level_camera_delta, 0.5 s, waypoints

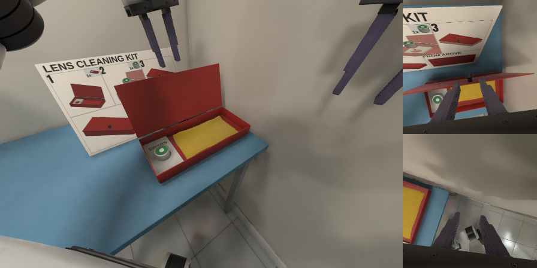R 286 107 229, 13 99 8, 71 -3 -70, 46. L -103 119 481, 16 98 6, 78 -17 60, 45. Base. Camera 379, 0 68 73, 100 0 0

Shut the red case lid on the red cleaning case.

R501500500 L507569512501500501500 B500500500
